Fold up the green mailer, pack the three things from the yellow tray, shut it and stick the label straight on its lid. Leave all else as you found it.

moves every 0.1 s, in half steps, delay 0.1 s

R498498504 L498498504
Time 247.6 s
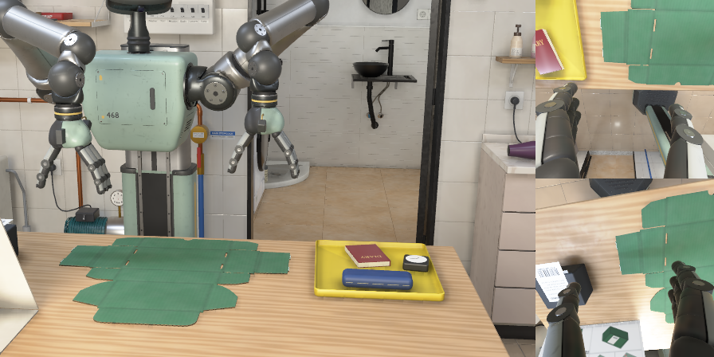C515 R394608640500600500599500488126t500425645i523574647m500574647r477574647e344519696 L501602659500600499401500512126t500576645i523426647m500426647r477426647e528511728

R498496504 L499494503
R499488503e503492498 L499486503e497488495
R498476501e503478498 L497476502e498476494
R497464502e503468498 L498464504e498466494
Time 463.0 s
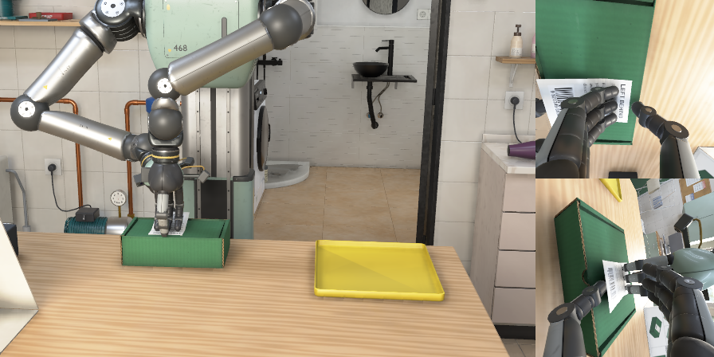C515 R446623653538538415491411456050t500465645i523533647m500533646r477541647e346581717 L447629629499600496497496400019t500519645i523483646m500482646r477482646e509521652

hold
hold
Rr500496500
R504500495r500497500 Li500488505
R503500498 Lr500495501
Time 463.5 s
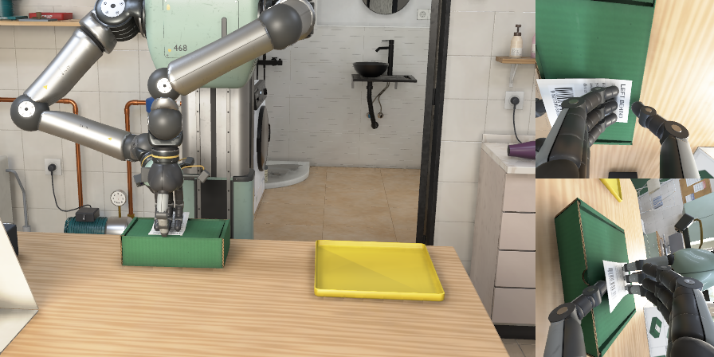C515 R446623653538538416491411456049t500465645i523533647m500533646r477538647e346581717 L447629629499600496497496400019t500519645i523483646m500482646r477483647e509521652

R504498502
R503498505r500500501 Lm500495503
R502498506r500501500 Li500487504
R501498509r500502500
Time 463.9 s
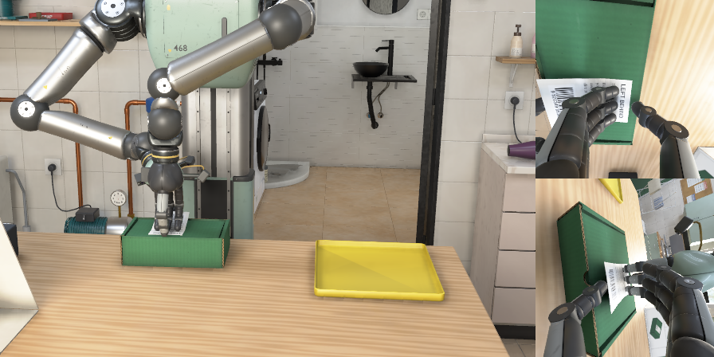C515 R447623654538538416491411455049t500465645i523533647m500533646r477536647e346581717 L447629629499600495497495400019t500519645i523483646m500483647r477481647e509521652

R499496513r500501499
R485488524503498501500 Li500486504r500497501
R470480535504496502500r500499500e465472515 Lm500494503
R461474535505494504500r500498500e450456515
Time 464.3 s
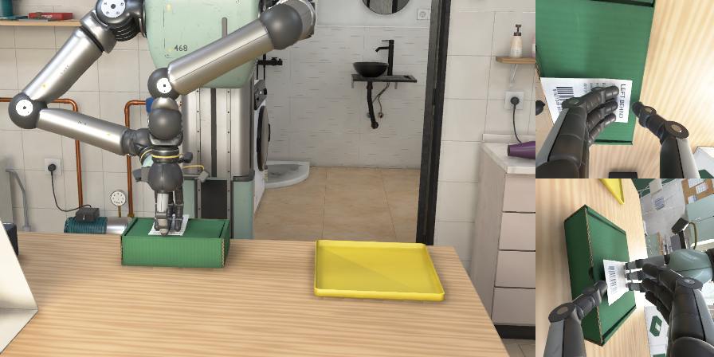C515 R444621659539540417492412454049t500465645i523533647m500533646r477537647e344580719 L447629629499600495497495400019t500519645i523483646m500482647r477481647e509521652

R454472525504490507500r500497500e440438514 Li500485504r500498501
R448472507505482511500r500497500
R445474488505474516500r500497500
R441474478505470518500
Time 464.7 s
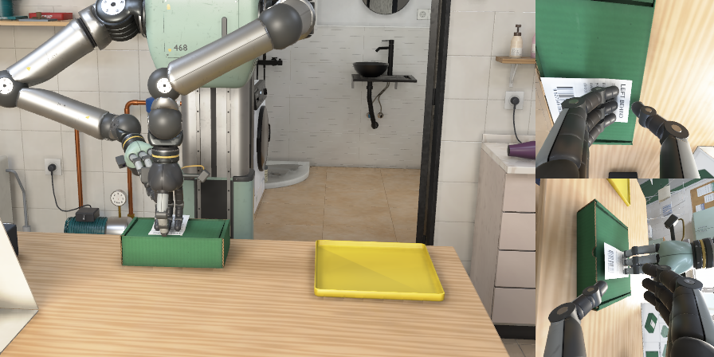C515 R434615663544545423503413451049t500466645i523533647m500533646r477535647e331567722 L447629629499600495497495400019t500519645i523483646m500482647r477481647e509521652

R438474478505470518500
R438474478506470517500 Li500484504r500499501
R438474478507470519500
R438476478507472519500 Lm500494503
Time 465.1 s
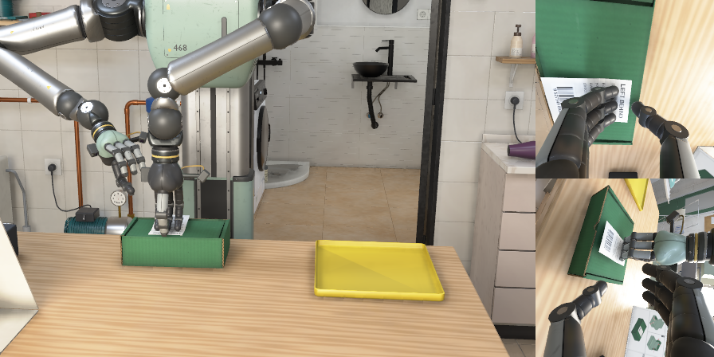C515 R421609658553554435526416451049t500466645i523533647m500533646r477533647e318541729 L447629629499600495497495400019t500519645i523483646m500482647r477481647e509521652

R438476478507472519500
R440476477507470519500 Lr500500501
R443476477506472517500
R464484485505482511500
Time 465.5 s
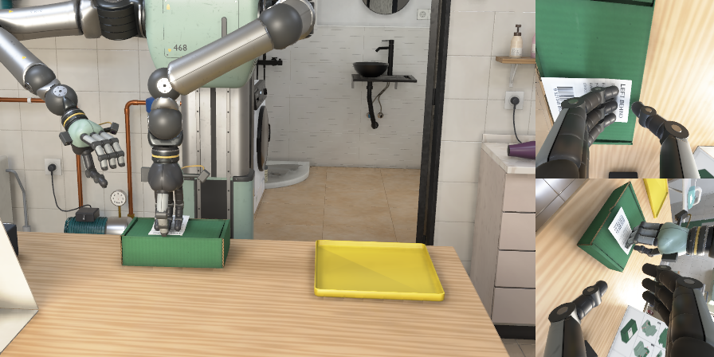C515 R408604654557564449547424456049t500466645i523533647m500533646r477533647e314528736 L447629629499600495497495400019t500519645i523483646m500482647r477481647e509521652

Li500483504
Lm500493502
R502500499 Lr500501500
hold
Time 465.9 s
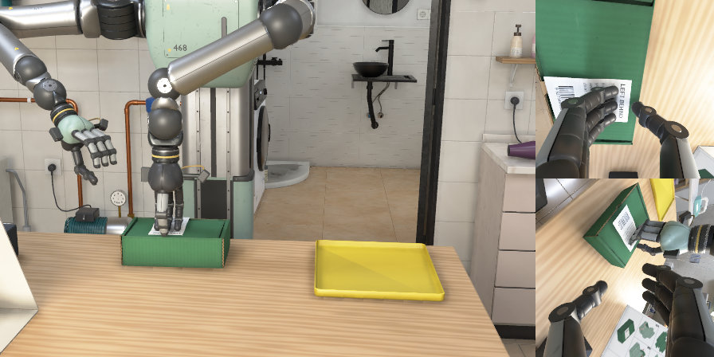C515 R405603653558567453551426457049t500466645i523533647m500533646r477533647e314526737 L447629629499600495497495400019t500519645i523482646m500482647r477481647e509521652

L504524507i500483505
L504508507m500493503
L504490510r500502501
R503498501 L504480528m500495502r500501500
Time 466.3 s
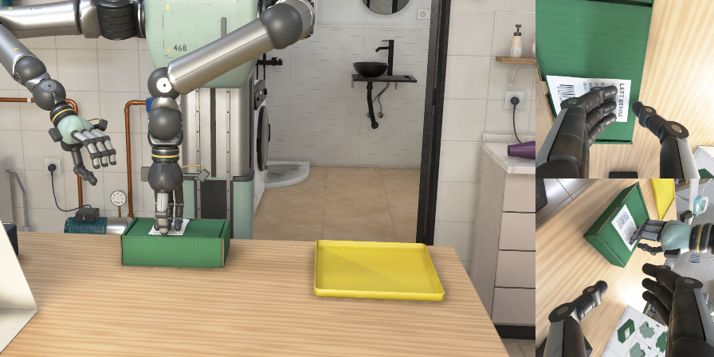C515 R404603653558567453551426457049t500466645i523533647m500533646r477533647e314526737 L447628629499600495497495400023t500519645i523479648m500478648r477482647e509521652

L505476549m500503499
L506482569497500499500i500509498m500505498
L506494577i500513497m500506498
L503508560i500513496
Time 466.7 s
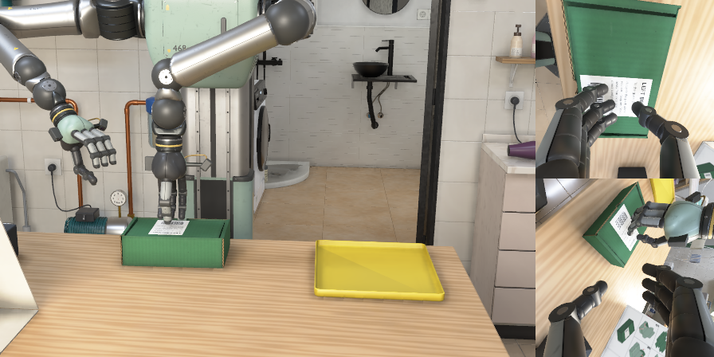C515 R405603653558567453551426457049t500466645i523533647m500533646r477533647e314526738 L448625640499600494497494400022t500519645i523471650m500479648r477482647e513518652

L502518537502500499500i500508497m500502499
L502522518
L502524506
L503524501
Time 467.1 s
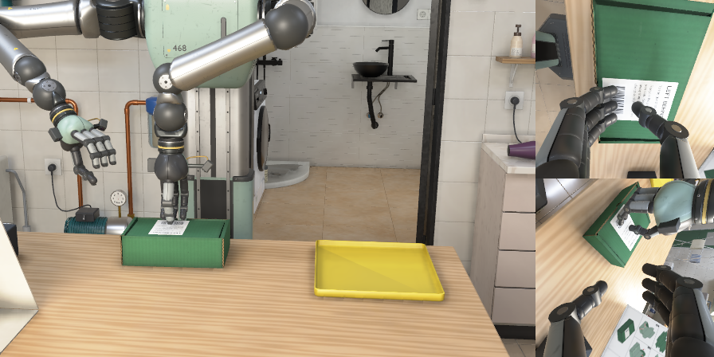C515 R405603653558567453551426457049t500466645i523533647m500533646r477533647e314526738 L448629647500600494497494400019t500519645i523481647m500482647r477482647e513521652

L504522502i500501500
Lr500499500
L503520501m500499501r500498501
hold
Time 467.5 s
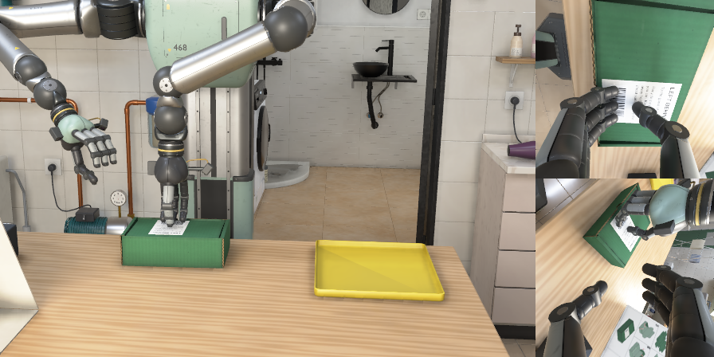C515 R405603653558567453551426457049t500466645i523533647m500533646r477533647e314526737 L448630647500600494497494400019t500520645i523483646m500483646r477484646e512522652

L504520500500500500500m500498501r500497501
Lt500500501
Li500499502m500498502
L504516502t500503501i500496502m500495502r500494502
L504488502t500508501i500492502m500490502r500489502e499486498
L508456502t500513500i500486501m500485501r500484501
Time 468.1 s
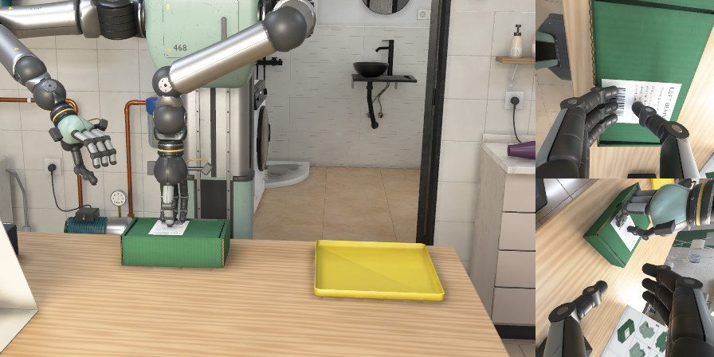C515 R405603653558567453551426457049t500466645i523533647m500533646r477533647e314526737 L448630647500600494497494400019t500519645i523482646m500483646r477483646e512522652

L522432500503494501500t500513500i500486500m500486500r500486500
L543428504506486501500t500512499i500489499m500489499r500490499
R506496506498500501500 L567440505509478504500t500511499i500491499m500491499r500492499
R505498504 L582450502512472504500t500508500
